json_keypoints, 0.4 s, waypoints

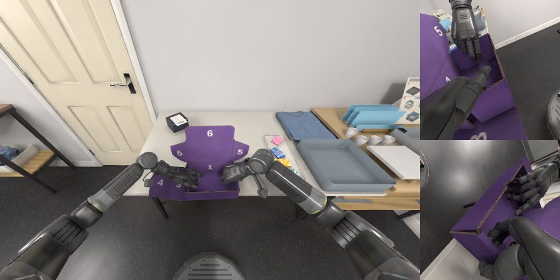R 445 -111 818, 36 -17 -92, -5 98 -20, 28, tips 16 28 124, 23 73 124, 6 69 122, -11 46 59, -22 42 50. L 410 116 794, -20 -18 -96, -19 97 -14, 0, tips 55 -104 74, 21 -84 125, 4 -94 125, -18 -143 99, -40 -121 88. Base. Head 0 41. Camera 88 0 1408, 73 0 -68, 0 -100 0
{"right": {"points": [402.2, -89.8, 928.2, 446.1, -134.1, 822.9, 443.6, -87.1, 813.1], "thumb": [16.2, 27.9, 123.7], "index": [23.3, 73.3, 124.2], "middle": [5.6, 68.9, 122.0], "ring": [-10.8, 45.8, 59.4], "little": [-22.1, 41.7, 50.4]}, "left": {"points": [433.2, 137.0, 909.8, 407.6, 125.6, 792.7, 411.5, 106.2, 795.4], "thumb": [55.5, -103.9, 74.4], "index": [20.8, -84.0, 125.1], "middle": [4.0, -93.8, 125.1], "ring": [-17.5, -142.9, 99.0], "little": [-39.5, -120.6, 87.7]}, "base": [0.0, 0.0, 0.000], "head": [0.001, 0.721]}

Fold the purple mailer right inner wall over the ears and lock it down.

{"right": {"points": [403.4, -94.1, 919.8, 446.2, -128.5, 810.5, 443.7, -81.8, 805.0], "thumb": [16.3, 27.6, 123.7], "index": [22.5, 73.2, 124.2], "middle": [5.6, 67.6, 121.8], "ring": [-10.8, 45.8, 59.2], "little": [-21.3, 41.3, 50.9]}, "left": {"points": [433.8, 137.9, 905.5, 406.4, 126.5, 788.8, 410.4, 107.1, 791.5], "thumb": [55.6, -104.1, 74.5], "middle": [4.0, -93.9, 125.3], "ring": [-17.3, -142.9, 99.7], "little": [-39.6, -120.5, 87.8]}, "base": [0.0, -0.1, 0.000]}
